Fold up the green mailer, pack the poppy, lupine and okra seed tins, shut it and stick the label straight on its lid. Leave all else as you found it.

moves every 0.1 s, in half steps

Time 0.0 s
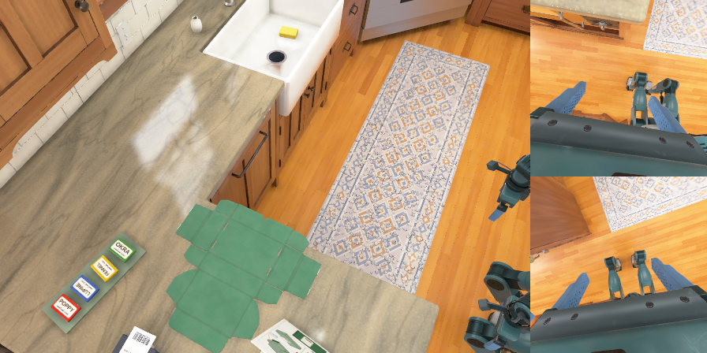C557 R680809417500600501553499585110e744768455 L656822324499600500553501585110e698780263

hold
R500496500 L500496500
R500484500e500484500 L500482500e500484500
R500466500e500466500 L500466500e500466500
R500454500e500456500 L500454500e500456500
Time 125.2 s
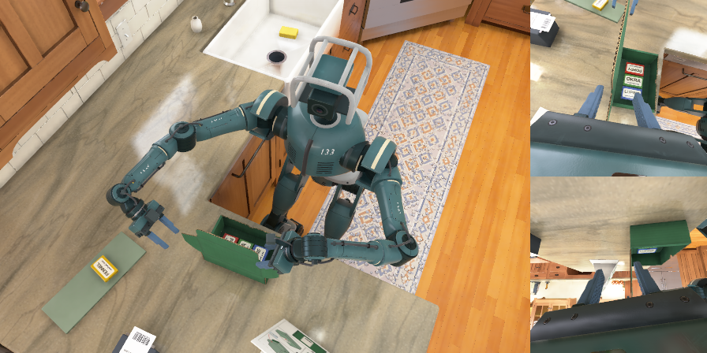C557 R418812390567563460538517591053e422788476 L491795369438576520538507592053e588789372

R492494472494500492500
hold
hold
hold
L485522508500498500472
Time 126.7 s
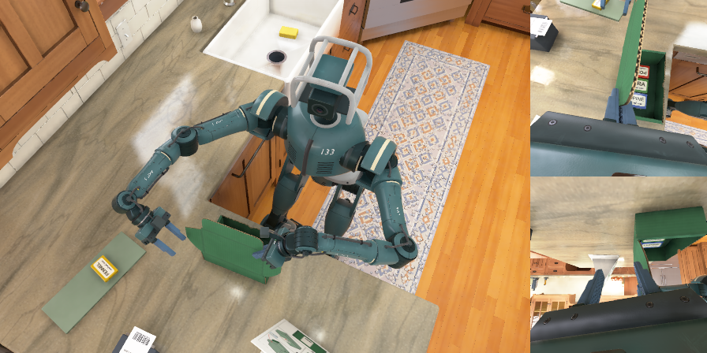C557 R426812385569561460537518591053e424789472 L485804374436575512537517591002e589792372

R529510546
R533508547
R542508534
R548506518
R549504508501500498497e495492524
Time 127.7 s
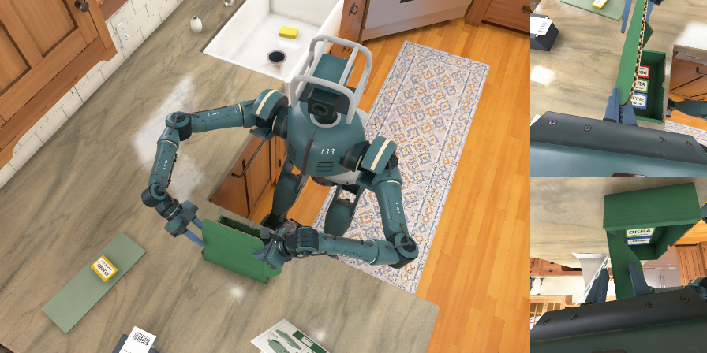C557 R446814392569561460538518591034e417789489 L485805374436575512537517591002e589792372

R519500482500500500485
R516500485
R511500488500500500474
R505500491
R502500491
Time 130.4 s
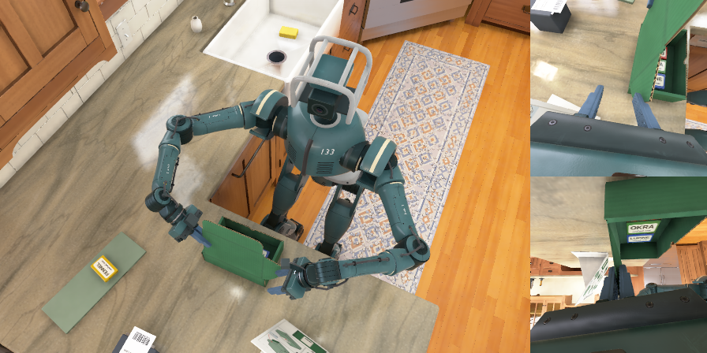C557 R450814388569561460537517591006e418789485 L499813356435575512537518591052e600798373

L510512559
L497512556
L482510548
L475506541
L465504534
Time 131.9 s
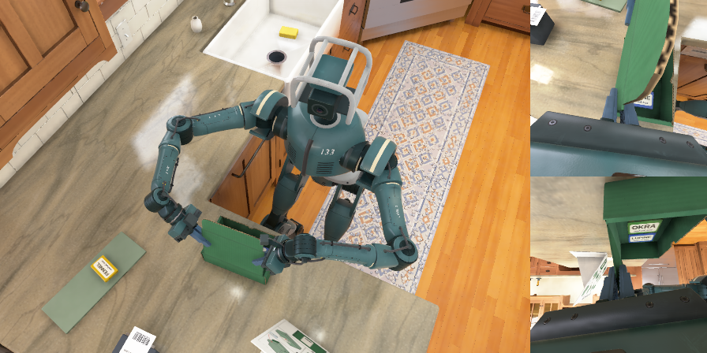C557 R449814389569561461536517592006e418790484 L484814373436576512537517591007e590797372

hold
hold
L495500503500498500540
L495500503500498500540
L495502503499498502539
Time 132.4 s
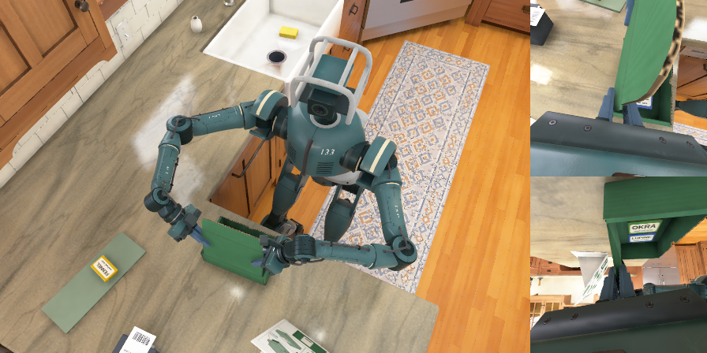C557 R449814388569560461537518591006e418790485 L484814373436576512537517591020e590797372

hold
hold
L497502503498500499500
hold
hold
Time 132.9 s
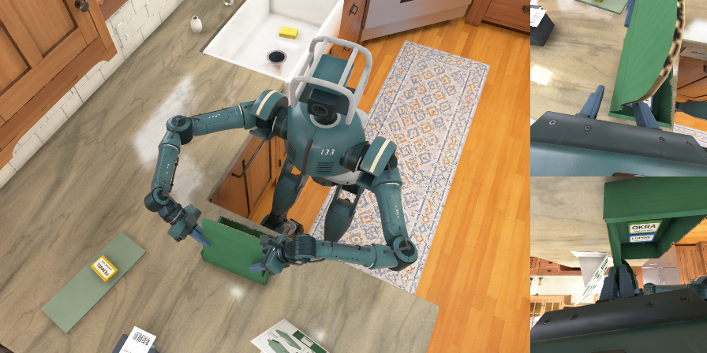C557 R449814388569561461537518591006e418790485 L484814373435575512537517591050e590798372

L508488499
L528464495
L545442488497500497500
L548434484497498495500
L535438478494496489500
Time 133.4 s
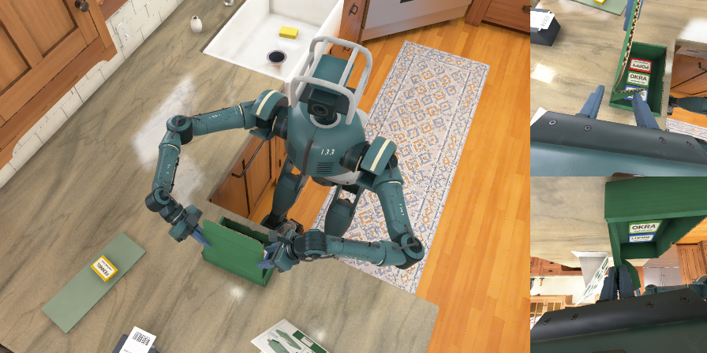C557 R450814388569561460538517591006e418790485 L492804371436576511537518591050e594793372

L516442469488496484500
R500504500 L498450466484494478500
R500508503 L488456465481492476500
R500512503 L477460475480492474500
L467470490480490474500
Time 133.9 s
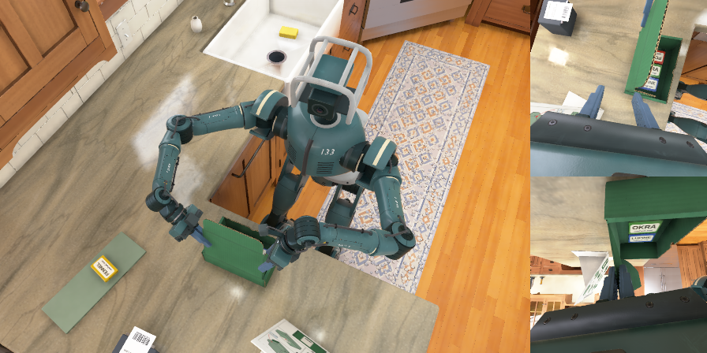C557 R450814388569560459538519591006e418790485 L492790363453588496536524590050e582778375

L458478503478490473500e424440529
L451486513478492473500e419444538
L449488519480492474500
L449492522481490476500
L455496522483492477500
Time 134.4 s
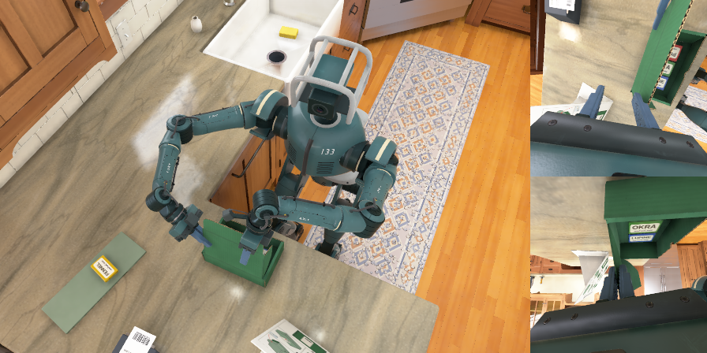C557 R450814388569560459538519591006e418790485 L479785366477594475535532588050e559765386

L464498517486494483500
L471498525491496489500
L469500545
L467502556
L467508556
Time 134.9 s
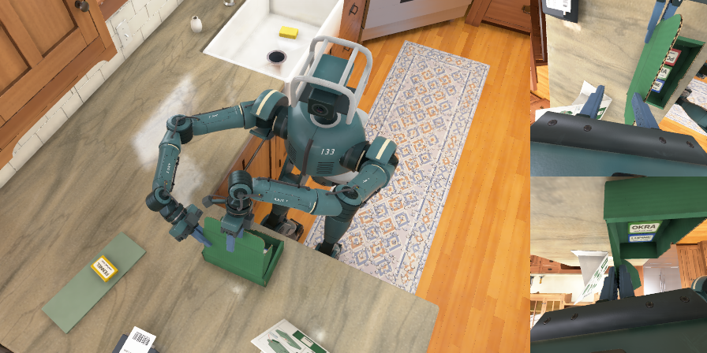C557 R450814389569560460537519591006e418790485 L470785376487594468535535587049e546762395

L467516553
L465526549
L466534542e477508514
L470540532e482510508
L473542525
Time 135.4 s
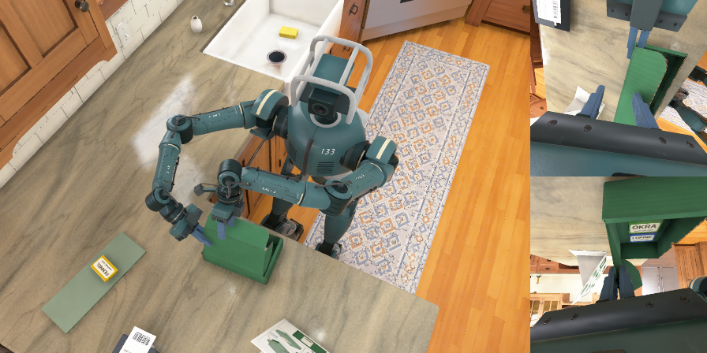C557 R450814389570560460536519591006e418790485 L463790387488594467535535587049e540763400

L474544517
L478540510
L486534504
L493528502502500501488
L499524504
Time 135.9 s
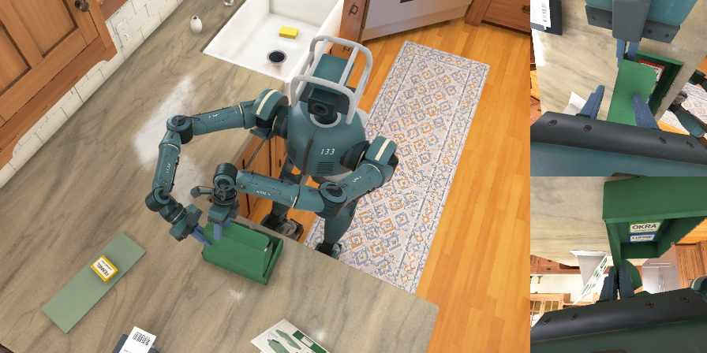C557 R450814389570560460536519591006e418790485 L459798389487594468535535587048e538767399

L500520506
hold
hold
hold
L498508499
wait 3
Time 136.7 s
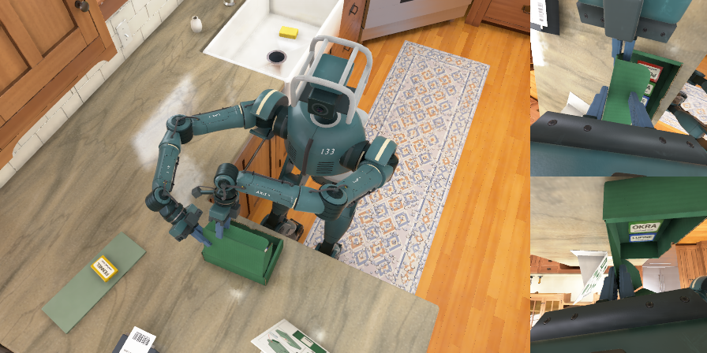C557 R450814389570560460537519591006e418790485 L460800390487594468535535587037e538767398

R498510496504502501534
hold
hold
R501500498500502500500
R501500498
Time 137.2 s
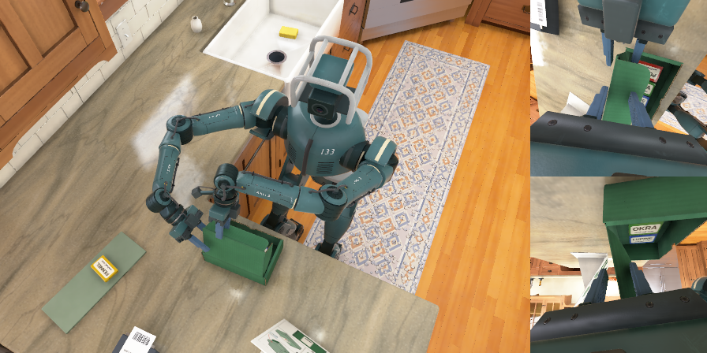C557 R450815388569560460537518591040e418790485 L459800390487594468535535587037e538768398

hold
R486490507
R462470520
R440462520
R434478506503500500500
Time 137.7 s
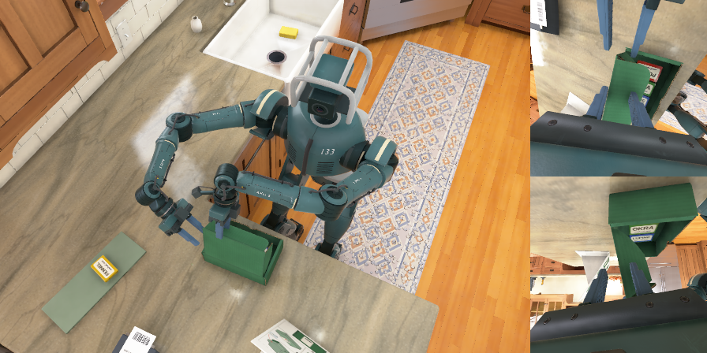C557 R441810391569561460538517591040e417789487 L460800390487594468535535587037e538768398

R439506484507500498460
R451540462510500495500
R470568455510500495500
R493588459511500496500
R513596466511502496500 L505514507
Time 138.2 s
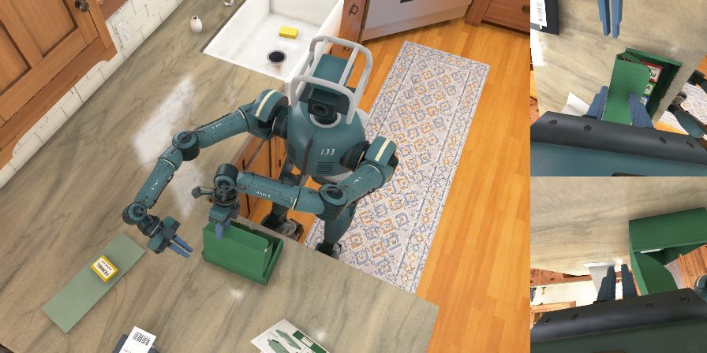C557 R432825382571561466538507592007e424794471 L460800391487594468535535587037e538768398

R531594474511502496500e518534470 L513528522500502500500
R540578484508502497500 L519542536
R545558497507500498500 L523552544
R536534507 L523560541e511518481
R522516514 L521568534e509520484
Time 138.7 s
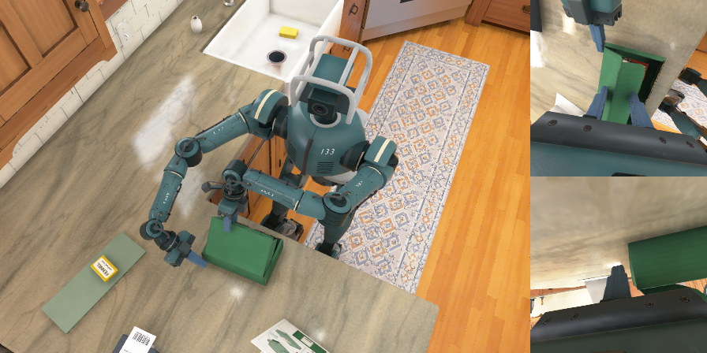C557 R443841381572562469539501592000e425801469 L464811402486594468536535586038e541771394

R509504514 L514570523501500498505
R503502505 L508568512
R503502503501500498500 L505564504500500500511
L501554498500500500500
L500540494500500500509
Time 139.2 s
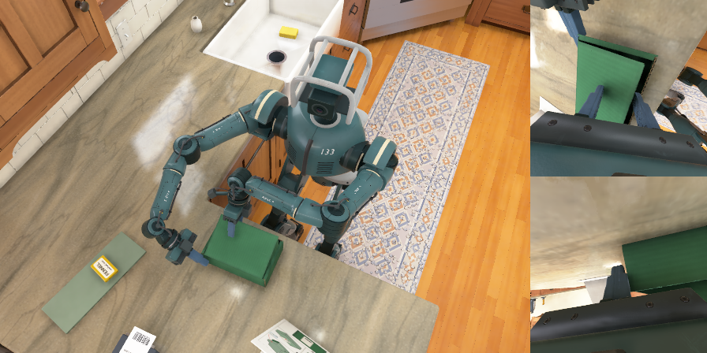C557 R443841382572561468540501592000e424801471 L466827405487594468537534586056e541778391

hold
hold
hold
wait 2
L505506504504500498515
L509508511511502496521
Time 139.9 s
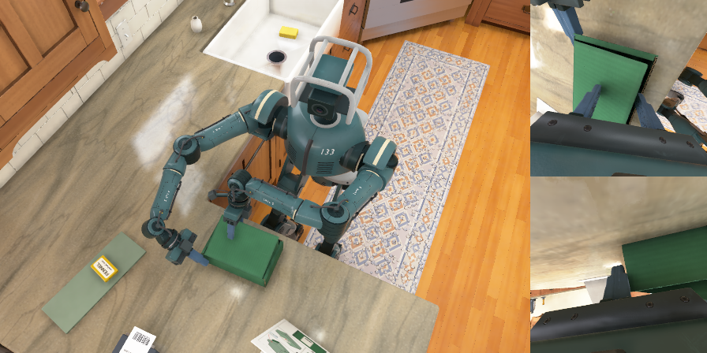C557 R443841382573561469540500592000e424801471 L466829405487594470537533587061e541779391

L509510511517502493500
L506512511519500490500
L505516510519500490500
L503518505517500493500
L502520504511500496500
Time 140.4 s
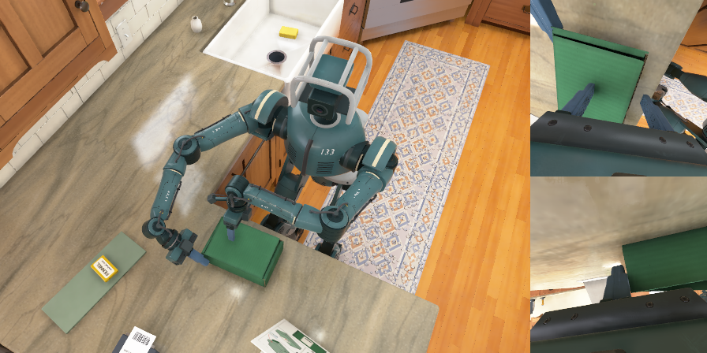C557 R443841382573561469539500592000e423801472 L468832408494599485539517590082e541783390

L503518503
L502516501
L502518501
hold
hold
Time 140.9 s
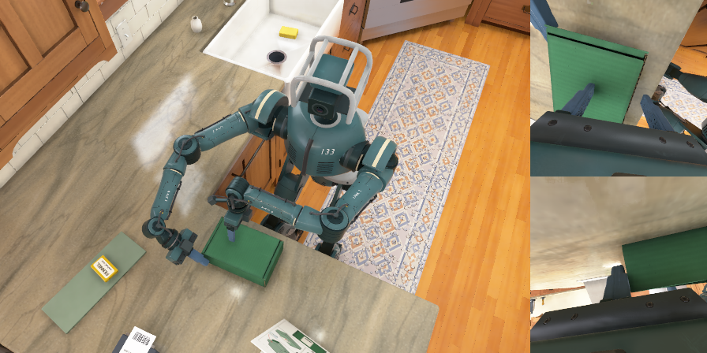C557 R443841382573561469539501592000e424801471 L468833408493599485539517590082e541784389

L502520501
L502524501
L502526501
L502530501
hold
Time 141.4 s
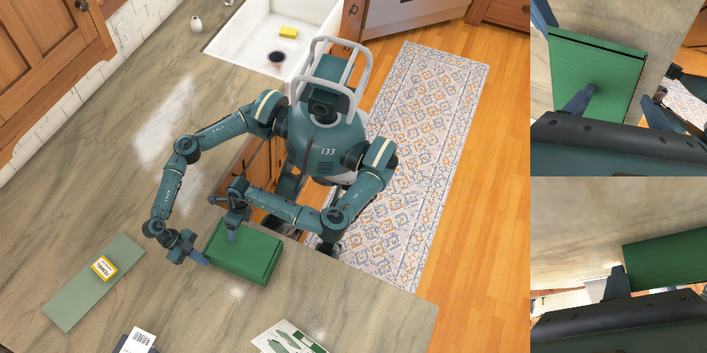C557 R443841382572561469539501592000e424801471 L468833408492598483539518590082e541785389

hold
hold
R473482506497500492500 L502518501e501504498
R451464513493500481500 L502504501
R451456529490502475500 L501492498503500497500
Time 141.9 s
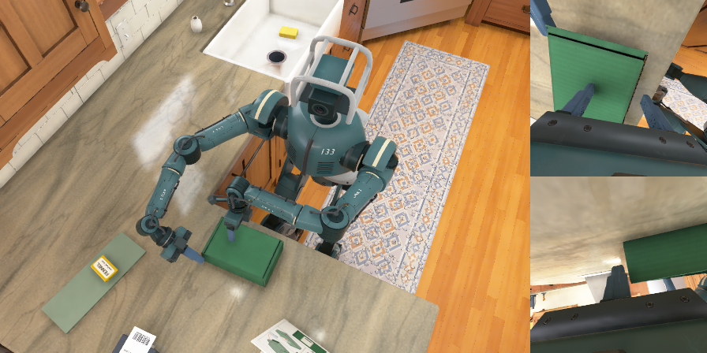C557 R438837383576555467539500592000e424802471 L468833408493598484539518590082e541783390

R472454542487502473500 L498480496497502500500
R498456560487502473500 L495480490495502503500
R525464569488500471500 L494492489497500503500
R543476569488500471500 L497500492
R554490563488500474500e482518588 L500500497500500500500
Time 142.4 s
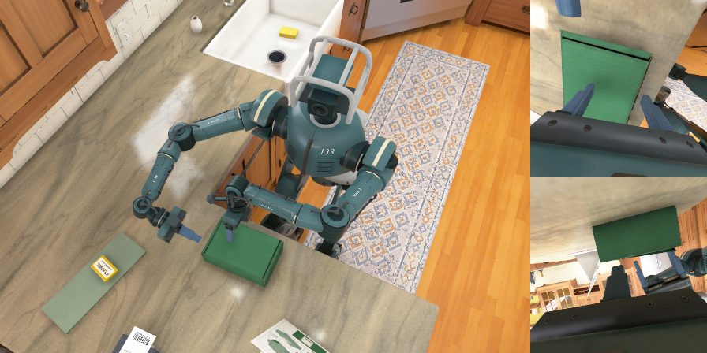C557 R440827399587529461541500591000e416806492 L467830406491598481539521590082e541782390

R550506546491500479500
R540518527495500485500
R524524513
R510522504
R504514501500500500500
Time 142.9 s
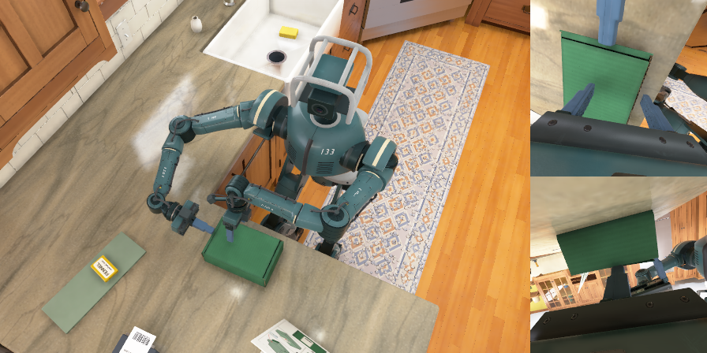C557 R448830406590517459541500591000e415810502 L467830406491598481540521589082e541782390

hold
hold
hold
L480500504
L461500508
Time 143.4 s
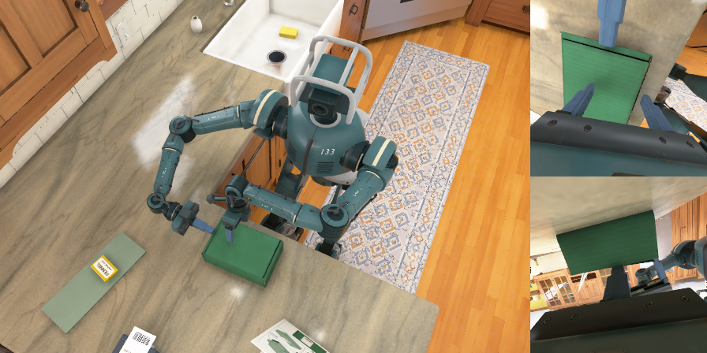C557 R448830406590516459541501591000e415810502 L465830406491598481540521589082e540782391

L462500507
L474500496
L487500491
L494502492
L495502493
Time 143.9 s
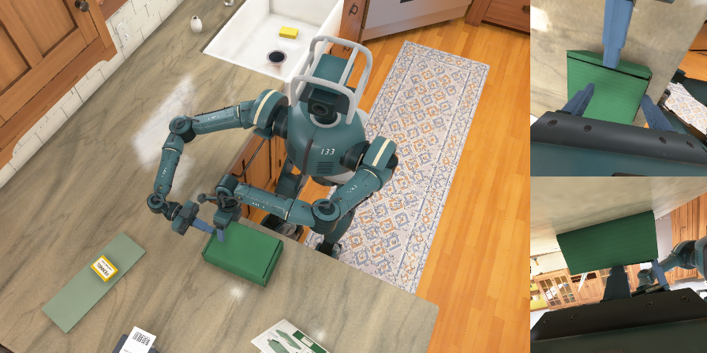C557 R448830407590516459541501591000e415810502 L460830406492598481540520589082e535782395

L495500493
L497496495
L497492495
L497486495
L497480495
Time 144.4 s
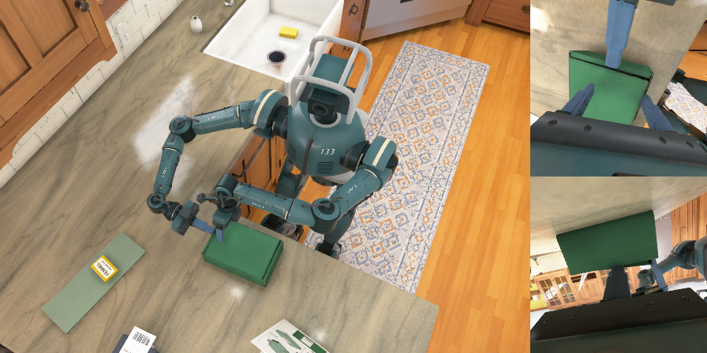C557 R448830407590516459541501591000e415810502 L459828406492598482540520589082e535782395

L495478493
L495478493
L497480492
L497484492
hold
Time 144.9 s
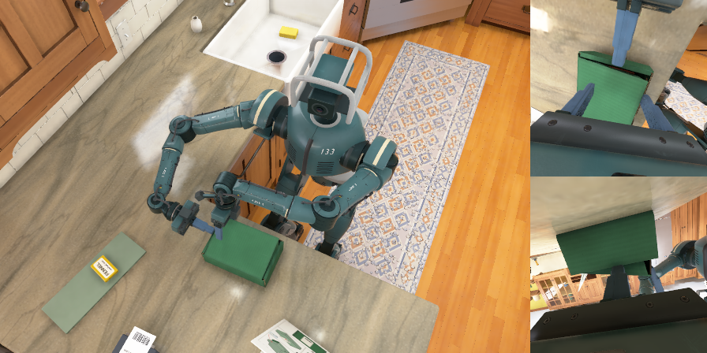C557 R448830407590516459541501591000e415810502 L459823405492598481540520589082e535779396

hold
L498498496
hold
L498500496
hold
hold
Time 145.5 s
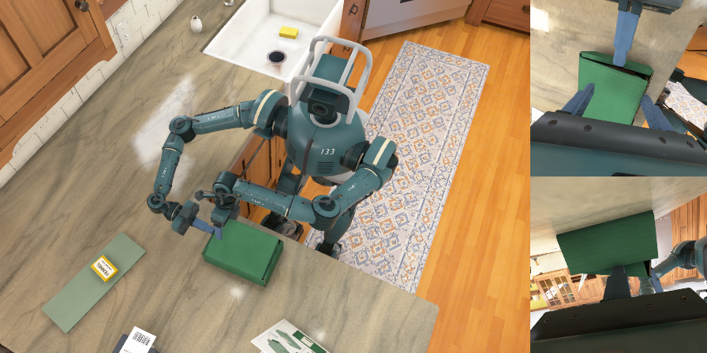C557 R448830407590516459541501591000e415810502 L459822405492598481540520589082e535779396

L502502504
L507504514
L514512515495500503500
L521520510489500506492e516494485
L520522504486500507500
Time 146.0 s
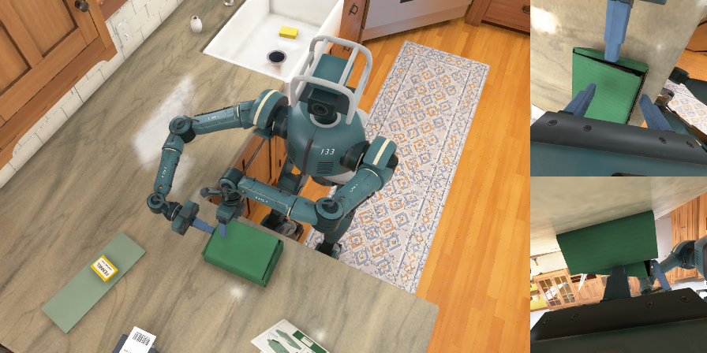C557 R448830407590516459541501591000e415810502 L462825408489596476539527588074e537779394

L520520499485500505490
L515514495489500504500
L511506494495500503487
L505500494
L500498494500498500491
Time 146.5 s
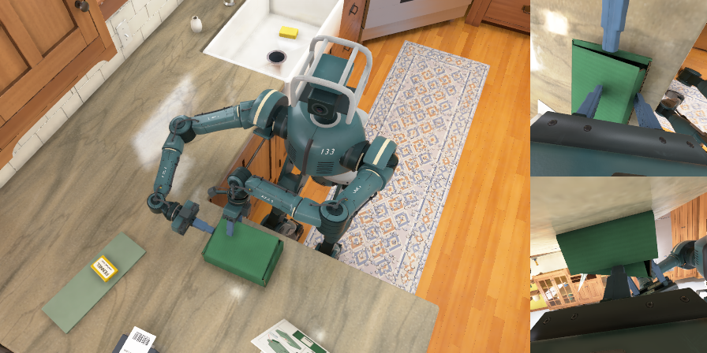C557 R448830407590516459541501591000e415810502 L465828407486594469538534586052e540778392

L497490495
L497482495500500500493
L497472495
L497460495500500500490
L493450486499500502492
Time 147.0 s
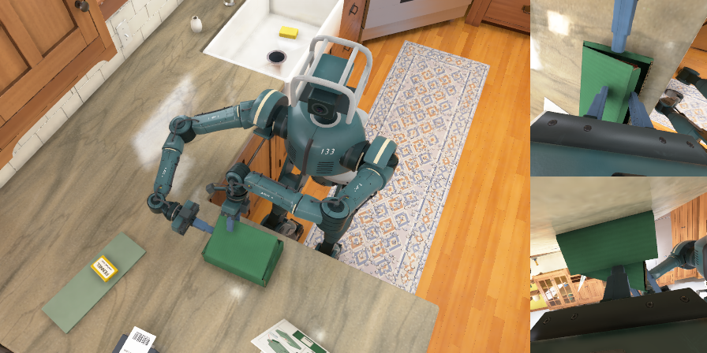C557 R448830407590516459541501591000e415810502 L465819406486594469538534586036e540775393

L490446481499500502495
L487444470
L483450464
L487472475
L494492489
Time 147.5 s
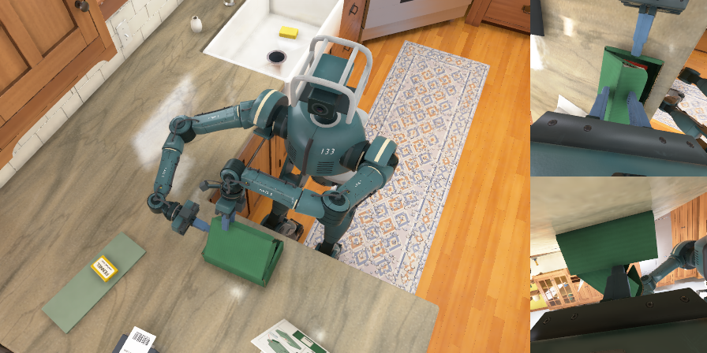C557 R448830407590516459541501591000e415810502 L462807400486594469538534586032e540770395

hold
L497504497500500500497
hold
hold
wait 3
R501500498 L492492485
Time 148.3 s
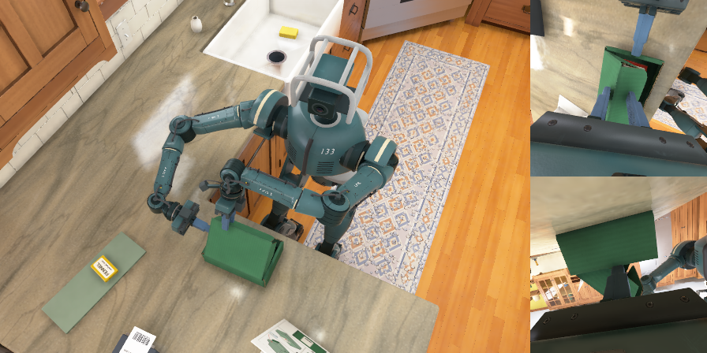C557 R448830407590516459541501591000e415810502 L462807400486594469538534586029e540770395

R500492500502498504500 L485480471
R496490505498494511500 L483476464
R492494509493488520500 L483476464e490486515
R488496511490486526500 L483478464
R487498512489484528500 L484482467
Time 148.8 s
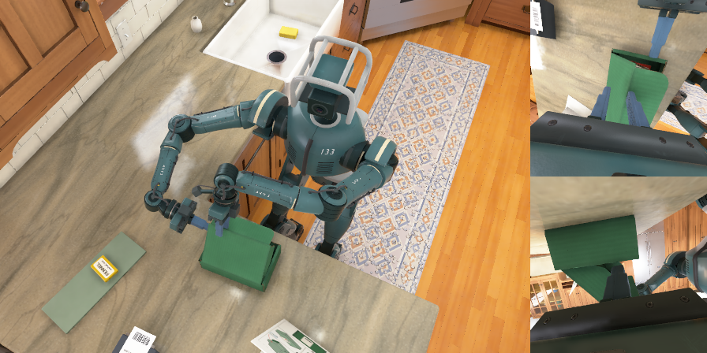C557 R447828408590527465534510594000e415807501 L458801391486594469538534586029e538768399

R487498515489484531500 L487488475
R491498516489482531519 L492494485
R496498517489482531500 L497496492
R500498516488484529500
R500498518488484529500
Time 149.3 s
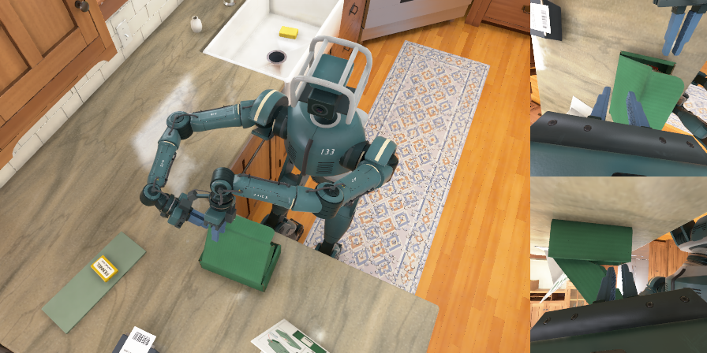C557 R445827413583549474513527595016e414802501 L456799387486594469538534586029e536768400

R501496520489482531500
R503496518489482531500
R503498518489484531500
R501496517489484531500e498478511
R501496517488484529500e499478513
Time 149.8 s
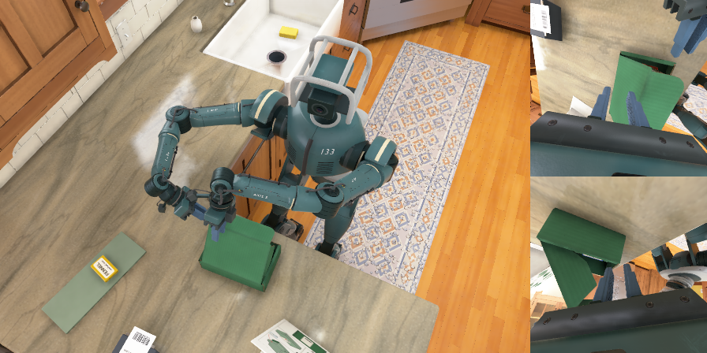C557 R445826418569569480488538592019e414797503 L456799387486594469538534586029e536767400

R501498517488482529500
R498496517489482531500
R500494516489484531500
R502496513489484531500
R506498505489484531500
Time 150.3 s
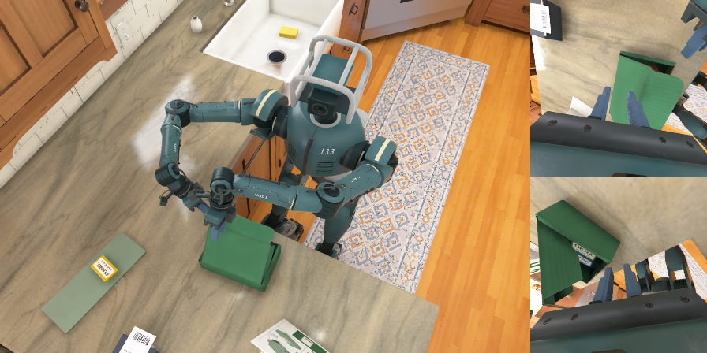C557 R445825422550585481462541583019e414793507 L456799387486594469538534586029e536768400

R508500499488482529500
R510502495488482529500
R511502494489484531500
R512500492489484531500
R511500491489484531500
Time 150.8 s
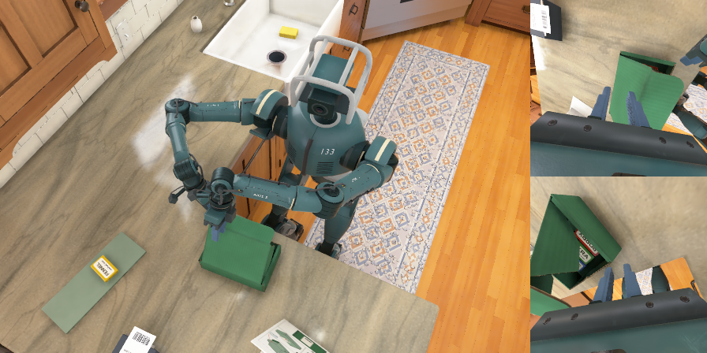C557 R448826421527594477439535571019e414790505 L456799387486594469538534586029e536768400

R511500491488484529500
R514500491489484528500e503484487
R511502491491482529500e503482487
R511502491489482531500
R509502489488484529500
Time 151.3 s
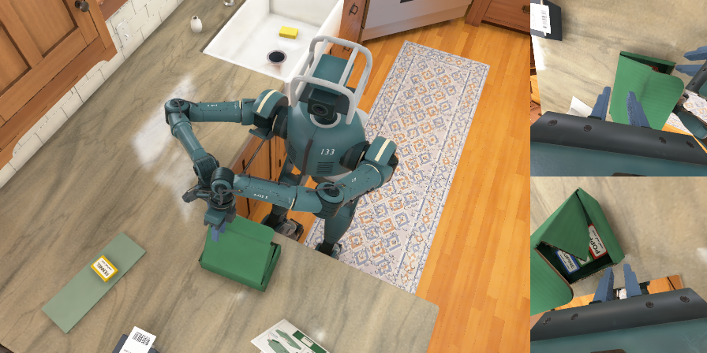C557 R451826418504595469420521556019e415786501 L456799387486594469538534586029e536768400

R505506488488484529500
R502510489489484531500
R501510487489484528500
R499510489492488522500
R498508493493490518500
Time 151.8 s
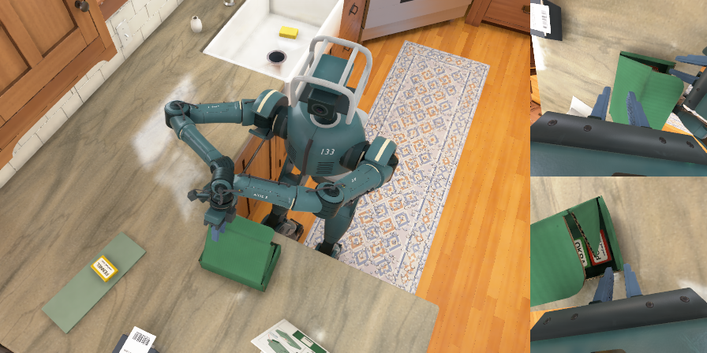C557 R451828415484590459409504542019e415786498 L456799387486594469538534586029e536768400

R500504497
hold
hold
L529498509500498500540
L558496521500498500540
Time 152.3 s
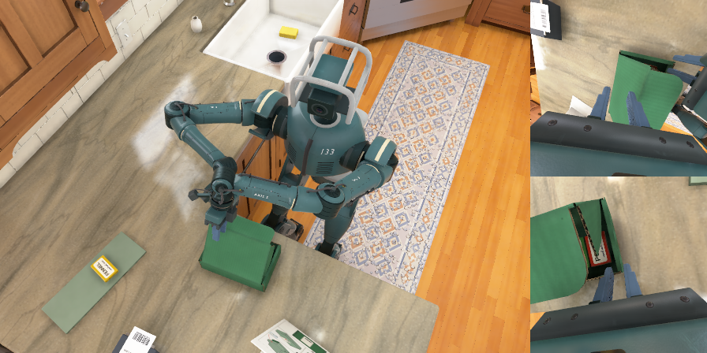C557 R451829415482588457408501540019e415786498 L459799388486594469538534586034e538767398

L573498529500496500540
L573502537500496500536e556488464
L562514538
L548524534501496498500
L527536518
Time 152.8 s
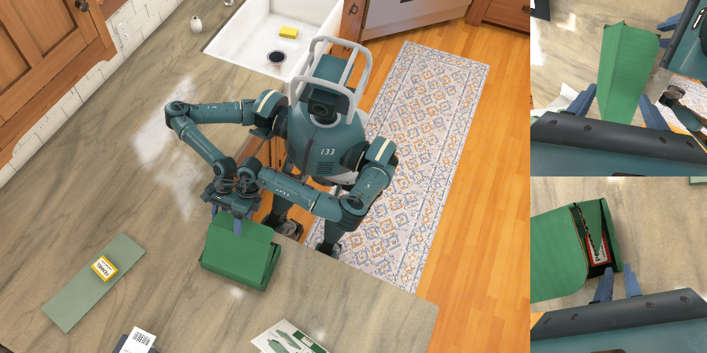C557 R451829415482588457408501540019e415786498 L476801397486594468535535587079e551766389

L508544499501498498500
L499540492501498498500
L496528489500498500500
R500500500 L493506483500498500500
L490488475
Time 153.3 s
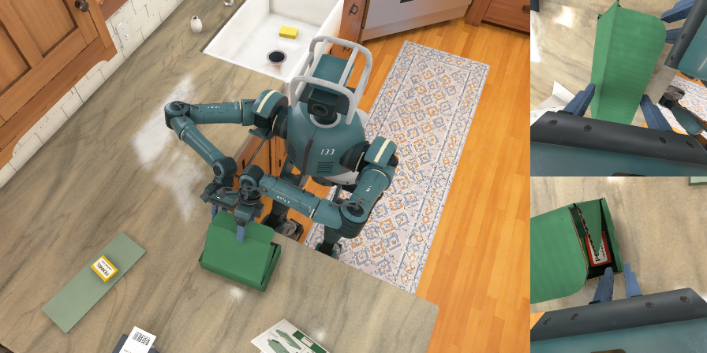C557 R451829415482588457408501540019e415786498 L476809395488594468533534588079e552770387

L490472472
L490462472
L487458470
L485456466
L483458461
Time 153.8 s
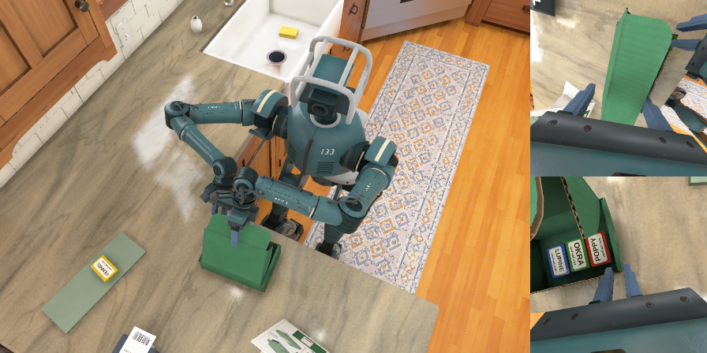C557 R451829415482588457408501540019e415786498 L473799387488594468533534588079e550767389

R497500497 L483462459
R492500485502496501500 L486468461e490482515
R487502473502494501500 L489478470
R487502470500494500500 L493488481
R487500475500494500500 L495494490
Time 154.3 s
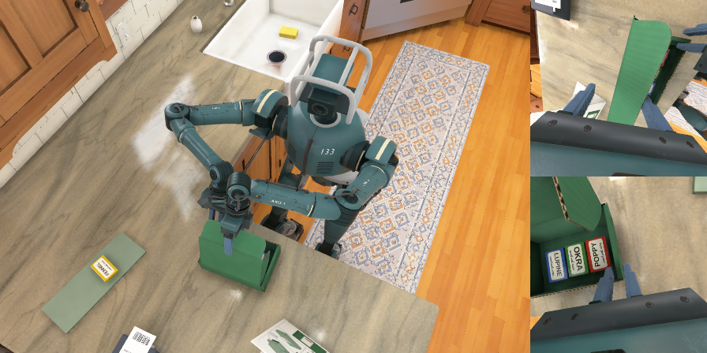C557 R449829410483589457407500537019e415786496 L470792378488594468533534588079e547764393

R492498485
hold
hold
hold
R494516489492500503500
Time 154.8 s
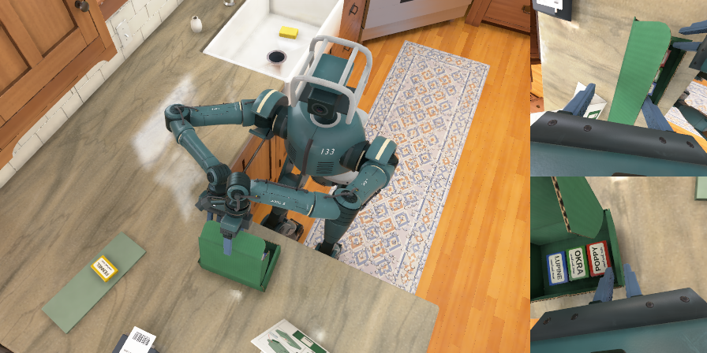C557 R448829408483588456407500536019e416786495 L469792378488594468533534588079e547764393

R488532477485500505500
R487542470486500504500
R486542467490500505500
R486542467
R488540471
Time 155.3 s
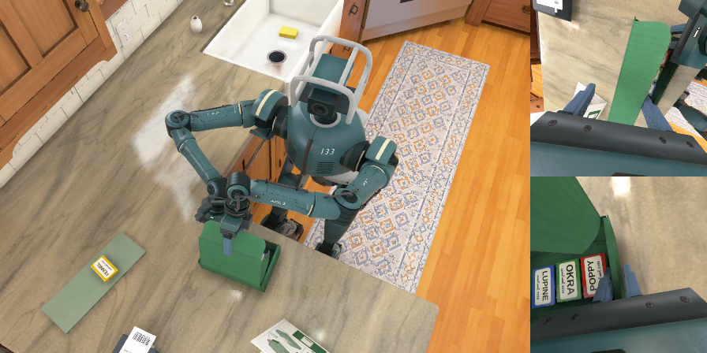C557 R444840399480583448407500536019e415792492 L469792378488594468533534588079e547764393

R493538481
R498532490
R500524497
R499516502
R499512502
